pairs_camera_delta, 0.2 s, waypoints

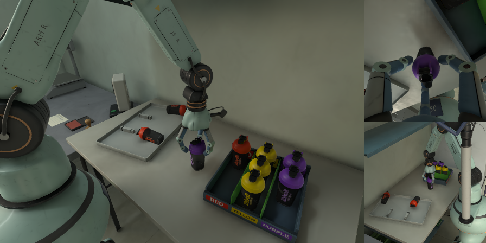R 51 86 680, 5 86 50, -29 50 -82, 60, tips 0 -37 147, 34 19 146, -33 19 146. Base. Camera 516, -5 -86 -51

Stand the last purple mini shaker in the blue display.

position x=+1 y=+2 z=+1 rotation rx=+0.1 ry=+0.0 rz=-0.1 grip=-19 thumb thumb_x=+0 thumb_y=+6 thumb_z=+0 index index_x=-4 index_y=-2 index_z=+0 middle middle_x=+4 middle_y=-2 middle_z=+0 | base forward=+0 left=+0 turn_left=+0.0
